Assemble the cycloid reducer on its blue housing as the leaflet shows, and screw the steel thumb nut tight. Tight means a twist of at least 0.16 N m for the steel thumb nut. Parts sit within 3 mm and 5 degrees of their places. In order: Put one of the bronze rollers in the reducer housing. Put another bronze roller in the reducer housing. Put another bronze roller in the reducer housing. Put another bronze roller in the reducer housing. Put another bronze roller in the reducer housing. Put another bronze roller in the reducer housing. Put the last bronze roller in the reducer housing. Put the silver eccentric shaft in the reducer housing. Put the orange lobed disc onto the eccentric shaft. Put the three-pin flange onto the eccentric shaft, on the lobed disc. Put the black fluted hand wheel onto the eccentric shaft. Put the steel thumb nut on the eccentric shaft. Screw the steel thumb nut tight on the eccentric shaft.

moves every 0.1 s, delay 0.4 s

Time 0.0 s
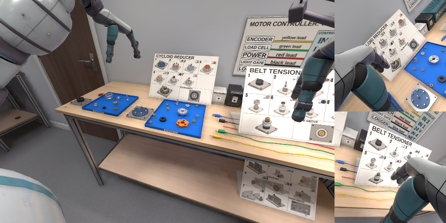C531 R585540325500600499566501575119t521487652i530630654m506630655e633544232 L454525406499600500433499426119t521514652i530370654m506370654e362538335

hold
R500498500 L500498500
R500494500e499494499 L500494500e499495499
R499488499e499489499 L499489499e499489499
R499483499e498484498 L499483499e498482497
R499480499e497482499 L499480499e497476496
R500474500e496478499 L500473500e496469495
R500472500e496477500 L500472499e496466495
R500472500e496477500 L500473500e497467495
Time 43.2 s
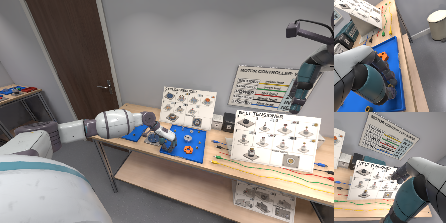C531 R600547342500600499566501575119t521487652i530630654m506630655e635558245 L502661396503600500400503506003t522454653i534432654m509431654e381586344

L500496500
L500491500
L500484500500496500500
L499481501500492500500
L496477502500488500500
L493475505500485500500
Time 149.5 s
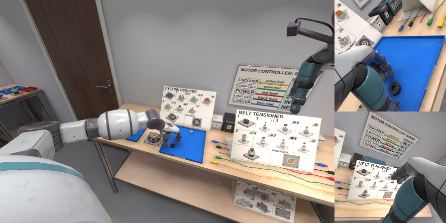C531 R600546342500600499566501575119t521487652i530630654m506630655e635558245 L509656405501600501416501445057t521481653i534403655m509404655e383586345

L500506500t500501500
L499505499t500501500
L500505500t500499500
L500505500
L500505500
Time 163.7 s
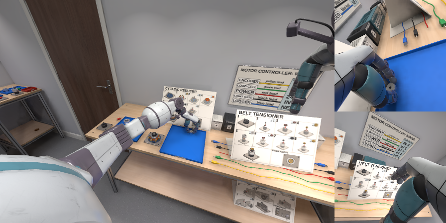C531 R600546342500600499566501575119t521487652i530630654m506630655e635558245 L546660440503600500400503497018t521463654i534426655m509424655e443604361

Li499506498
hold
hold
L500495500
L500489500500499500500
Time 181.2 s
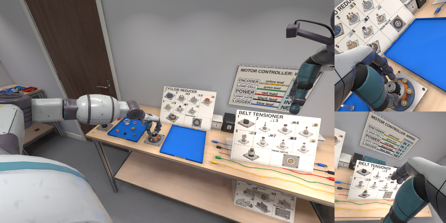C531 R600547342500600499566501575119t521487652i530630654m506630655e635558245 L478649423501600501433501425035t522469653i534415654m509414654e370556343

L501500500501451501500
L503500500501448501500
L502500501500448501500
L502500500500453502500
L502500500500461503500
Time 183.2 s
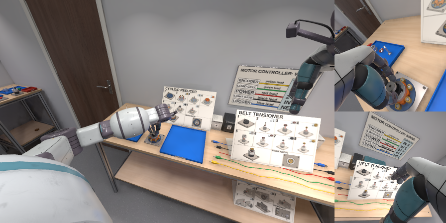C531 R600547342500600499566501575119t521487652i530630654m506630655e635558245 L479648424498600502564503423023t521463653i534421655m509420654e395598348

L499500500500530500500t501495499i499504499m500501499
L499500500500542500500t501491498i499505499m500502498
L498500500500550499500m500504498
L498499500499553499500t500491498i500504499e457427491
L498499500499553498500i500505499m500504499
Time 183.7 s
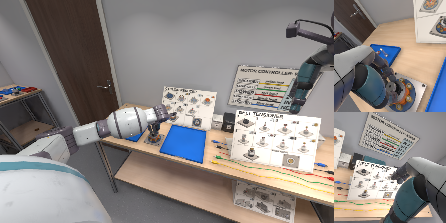C531 R600547342500600499566501575119t521487652i530630654m506630655e635558245 L478648424497600502552503415020t521462653i534421655m509423655e392595347

L499499500500546498500
L499499500500536497500t499492497
L499500500499530498500
L499500501499528498500
L499500501499527499500
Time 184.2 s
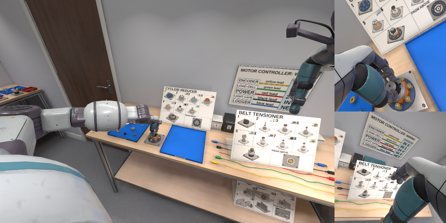C531 R600547342500600499566501575119t521487652i530630654m506630655e635558245 L478649424499600503463502407017t522460653i534422655m509423654e372563343

L499499500499526499500
L500499501500526499500
L500500501500526499500
L500500501499526500500
L500499500499528500500e509521505
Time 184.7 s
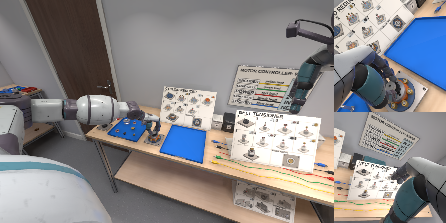C531 R600547342500600499566501575119t521487652i530630654m506630655e635558245 L478649424501600502427502432017t521460652i534423655m509423654e370556342

L500500500499532500500
L500500501499536500500e520534510
L500499501499540500500
L500500501499546500500
L501500501499552501500
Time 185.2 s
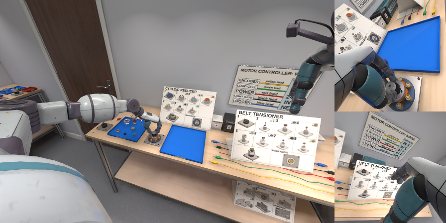C531 R600546342500600499566501575119t521487652i530630654m506630655e635558245 L477649424502600501404502473017t521460652i534423655m509423654e372563343

L501500500500556502500
L502500500500556502500e565519530
L502499500500549503500
L501499500499538503500t502491498
L500499499499522503500
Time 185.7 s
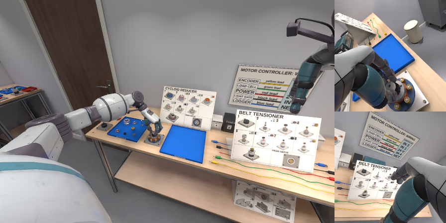C531 R600546342500600499566501575119t521487652i530630654m506630655e635558245 L478648424504600499413504549017t521460652i534423655m509423654e388582350

L500499499
hold
hold
hold
L500500500501498501500t500495499i499501499m500501499
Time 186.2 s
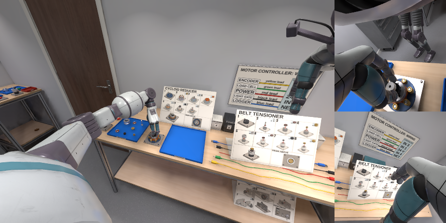C531 R600546342500600499566501575119t521487652i530630654m506630655e634558245 L478648424503600497460504592017t522462653i534424655m509424654e411588360

L499500500501494501500t500499500i500499500m500499500
L499500500500484501500t500501500
L499500500500472500500
L498500499500459500500t500501500i500499500m500499500
L497500499500449500500t500501500e440484474
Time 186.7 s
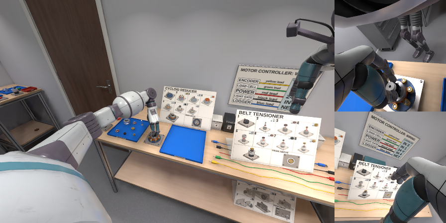C531 R600546342500600499566501575119t521487652i530630654m506630655e635558245 L478648425501600497459503591018t522462653i534423654m509424654e412588361

L497500499500444499500t501505500i500494500m500495500
L498499499501444499500t500507500i500493500m500493500
L499498499501450498500t500505500m500492500
L500498499501457498500t500502500m500496500
L500500499501462498500
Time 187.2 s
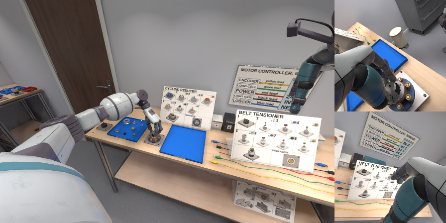C531 R600546342500600499566501575119t521487652i530630654m506630655e635558245 L478649424500600498413501550022t521464653i534422655m509422654e396586354

L500500500501465498500
L500500499501469499500
L500500499501473499500
L500500499501475499500
L501500499501475499500
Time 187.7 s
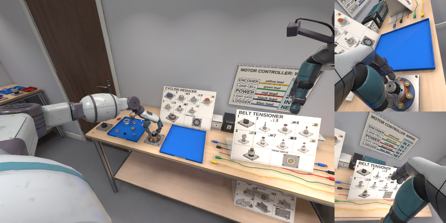C531 R600546342500600499566501575119t521487652i530630654m506630655e635558245 L477648424501600500405501468035t522470653i534415655m509414654e372563344

L501500499501474500500
L501501499501473500500
L501500500501472500500
L501499500501472500500
L501500500501468501500
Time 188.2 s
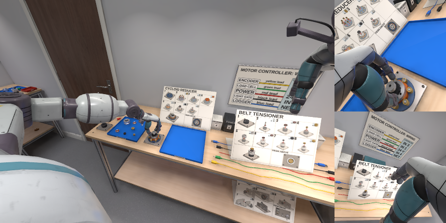C531 R600546342500600499566501575119t521487652i530630654m506630655e635558245 L477648423502600501426502433035t522470653i534415655m509414654e370556343

L501500500501460501500
L501500500501452501500
L502500500501448501500
L502500501500447501500
L502500500500452502500
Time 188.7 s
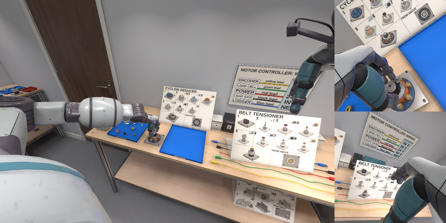C531 R600546342500600499566501575119t521487652i530630654m506630655e635558245 L478648423501600502469502405035t522470653i534415655m509414654e371559343

L502500500500460503500e546546511
L502500499500474503500
hold
L499501499
L499500500500500501500
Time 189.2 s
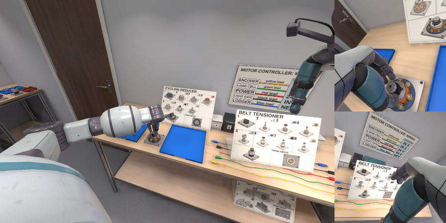C531 R600546342500600499566501575119t521487652i530630654m506630655e635558245 L478648423500600502551502414035t522470653i534415655m509414654e386588346

hold
Lt500497500i500503500m500502500
Lt500494500i500505500m500504500
Li500505500m500504500
Lt500495500i500505500m500504500
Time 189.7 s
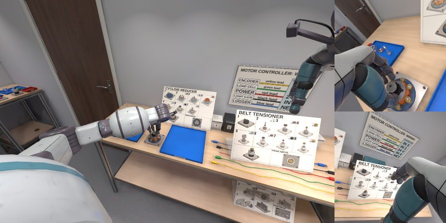C531 R600546342500600499566501575119t521487652i530630654m506630655e635558245 L478648424498600502564503423035t522470653i534415655m509414654e394596349

Lt500496500i500505500m500504500
Lt499496500i500505500m500504500
Lt499496500i499501500m500504500
Lt500501500m500504500
L500500500500504500500m500505500
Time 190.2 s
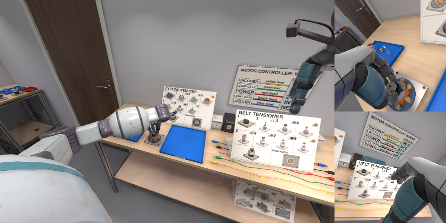C531 R600546342500600499566501575119t521487652i530630654m506630655e635558245 L478648424498600502564503423023t522463653i534421655m509419654e394596348

L500500500500515500500t500496499i500504499m500500499
L499500500500529500500t500492499i500506499m500502499
L499500500500541500500
L498499500500549499500t501491498i499505499m500503499
L498500500500553499500t501490497
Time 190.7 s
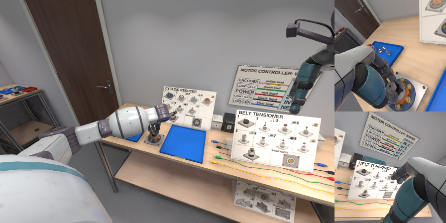C531 R600547342500600499566501575119t521487652i530630654m506630655e635558245 L478648424498600502561503421020t522463654i533422655m509424655e394595348

L498500500499553498500t501489497i499506498m500504498
L499500500499547498500i499507498
L499500500499538498500
L499500500500531498500
L499500500500528498500
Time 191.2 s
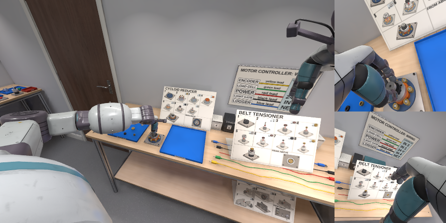C531 R600546342500600499566501575119t521487652i530630654m506630655e635558245 L478649424498600503489503401017t522461653i534423655m509424654e376574344

L499500500499527499500
L499500501499526499500
L500500501499525499500
L500500500500525499500
L500500500500525500500
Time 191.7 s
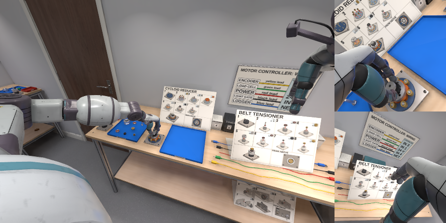C531 R600547342500600499566501575119t521487652i530630654m506630655e635558245 L478649423501600502434502425017t521460653i534423655m509423654e370556342

L500500501500527500500
L500500501499532500500
L500500501499535500500
L500500500499538500500
L500500500500544501500
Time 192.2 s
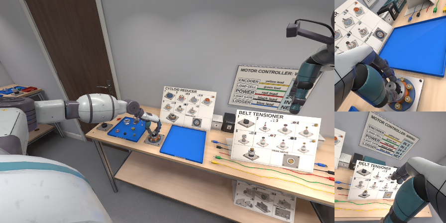C531 R600546342500600499566501575119t521487652i530630654m506630655e635558245 L478649424502600502408502461017t521460653i534423655m509423654e371560343

L500500501500550501500
L501500501500553502500e560532529
L501500500499554502500
L501500500499550503500t502490497
L501500500499542503500
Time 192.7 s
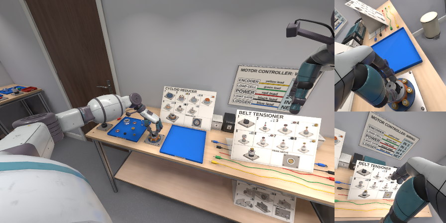C531 R600546342500600499566501575119t521487652i530630654m506630655e635558245 L478649424504600500404504527017t521460653i534423655m509423654e382579347

L500499500500528503500
L499499500500514502500
hold
Lt501488497m500502500
hold
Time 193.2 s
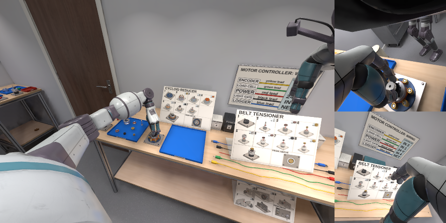C531 R600546342500600499566501575119t521487652i530630654m506630655e634557245 L478648424503600497454504589017t522461653i534424655m509424654e408589359

L499500499500499502500t501492498i499505498
L499500499500497501500t500498499i500501499m500501499
L499500499500494500500t500501500i500499500m500500499
L499500500500483500500e482496493
L498500500500471500500t501500500i500499500m500499500
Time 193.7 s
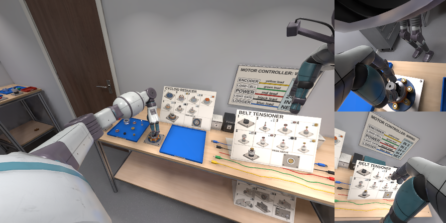C531 R600546342500600499566501575119t521487652i530630654m506630655e635558245 L478648425502600497461504592017t522461653i534424655m509424654e413589360

L498499499501459500500t501501500i500499500m500498500
L497500499501450500500t501503500i500496500m500496500
L498499499500446499500t500507500i500492500m500492500
L498499499500446498500i499493500m500491500e440465473
L500499499501451498500t499503500m500494501
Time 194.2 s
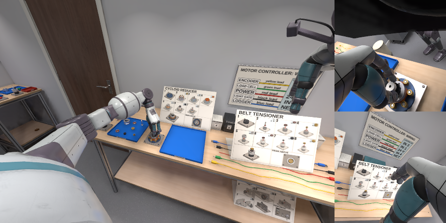C531 R600546342500600499566501575119t521487652i530630654m506630655e635558245 L478648425501600497436503577021t522463653i534422655m509423654e407589358

L500498499502457498500m500499501
L501499499502461498500
L501499499501465498500m500502500
L501500499501469498500
L501500499501473498500
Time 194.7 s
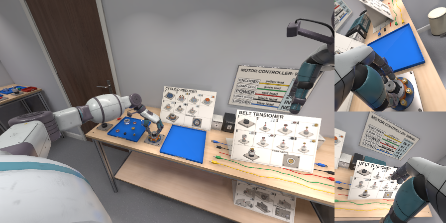C531 R600546342500600499566501575119t521487652i530630654m506630655e635558245 L477649424501600499400501500036t522470653i534415655m509413654e380577347

L501500499501474499500
L501499499501474499500
L501500499501474500500
L501500499501473500500
L501500500501473500500
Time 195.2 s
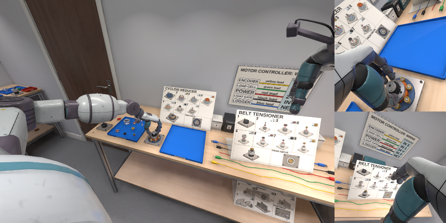C531 R600546342500600499566501575119t521487652i530630654m506630655e635558245 L477649424502600501415502447035t522469653i533414655m509415655e371559343

L501499500501472500500
L501499500501469500500
L501500500501460500500
L502500500501452501500
L503500500500448501500
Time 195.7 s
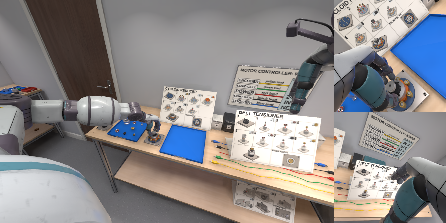C531 R600546342500600499566501575119t521487652i530630654m506630655e635558245 L477649423501600502448502415035t521469653i533414655m509415655e370557342

L502500500500447501500
L502499500500452502500
L502500499500460503500
L502500500500474503500
L501500499500488502500
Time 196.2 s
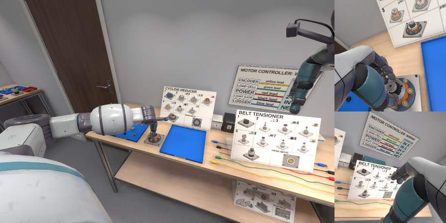C531 R600546342500600499566501575119t521487652i530630654m506630655e635558245 L478648424501600502521502402035t521469653i533414655m509415655e377578344

hold
L500500500
hold
Lt500497500i500504500m500503500
Lt500495500i500506500m500506500
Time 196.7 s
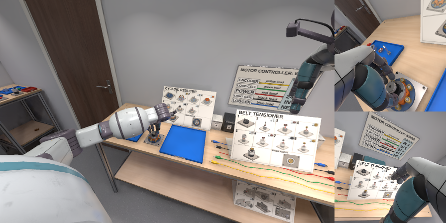C531 R600546342500600499566501575119t521487652i530630654m506630655e634558245 L478648424498600502564502423034t521469653i533414655m509415655e394599347

Lt500495500i500506500
Lt500495500i500506500m500506500
Lt500495500i500506500m500506500
Lt500496500i500506500m500506500
Lt499500500i500501500m500502500
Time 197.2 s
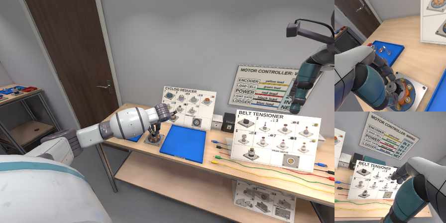C531 R600546342500600499566501575119t521487652i530630654m506630655e635558245 L478648424498600502564503423027t522466653i533419655m509419655e395599347

Lt500496499i500504499m500502499
Lt500491498i499505498m500503498
Lt501488496i499507497m500505497
L500500499500504500500t501489497
L500500499500515500500t501488497i499508498m500506498
L499499500500529500500
L498500500500542500500e455450491
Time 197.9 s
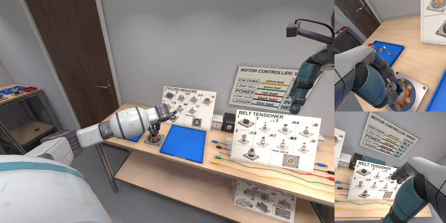C531 R600546342500600499566501575119t521487652i530630654m506630655e635558245 L478648424498600502564503423018t521462654i534423655m509424655e395599347

L498500500500549499500
L498500499500552499500
L499500499500553498500
L499500500499547498500
L499500500499538498500e489455499
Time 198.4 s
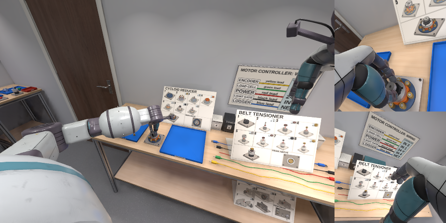C531 R600546342500600499566501575119t521487652i530630654m506630655e635558245 L478648424497600503525503403017t522462653i534424655m509425655e385589345

L499500499499531498500
L499500499500528499500
L499500500499527499500
L499500500499526499500
L499500500499526499500
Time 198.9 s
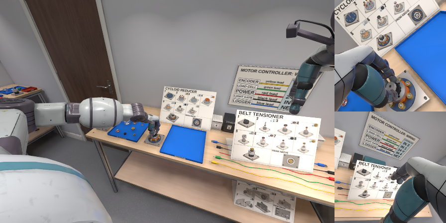C531 R600547342500600499566501575119t521487652i530630654m506630655e635558245 L478649424500600502449502414017t522461653i535424655m509424655e371561343

L499500500500526499500
L499500500499526500500
L499500500499528500500
L499500500499532500500e514530507
L500500500499535500500
